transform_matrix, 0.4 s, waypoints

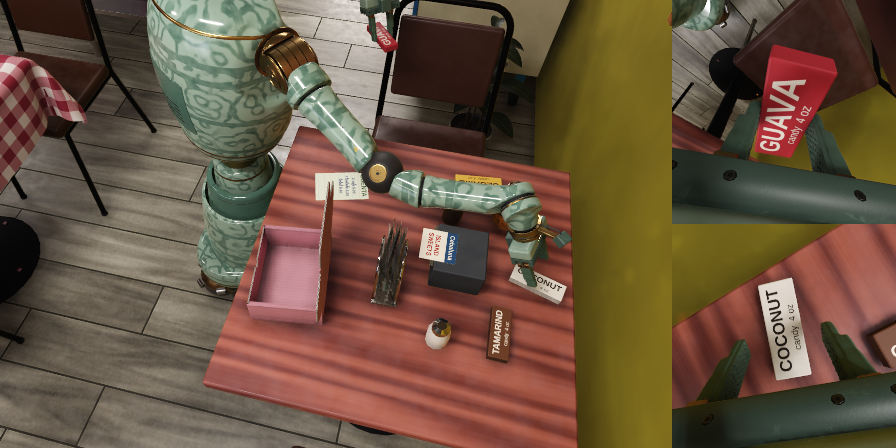R 323 -865 894, 20 -45 -87, -92 -40 0, 72. L 528 -34 935, -6 -33 -94, 98 -18 0, 45. Base. Camera -378 -1045 1910, 32 45 -83, 81 -58 0
right matrix: 0.347 -0.916 0.201 0.323 -0.797 -0.401 -0.452 -0.865 0.495 -0.003 -0.869 0.894; gripper: 0.072
left matrix: 0.170 0.984 -0.062 0.528 0.926 -0.180 -0.333 -0.034 -0.339 -0.001 -0.941 0.935; gripper: 0.045
base: 0.000 0.000 0.000

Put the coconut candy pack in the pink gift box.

right matrix: 0.345 -0.916 0.202 0.323 -0.796 -0.400 -0.454 -0.865 0.497 -0.004 -0.868 0.884
left matrix: 0.170 0.983 -0.064 0.527 0.924 -0.181 -0.337 -0.034 -0.343 -0.002 -0.939 0.936; gripper: 0.042
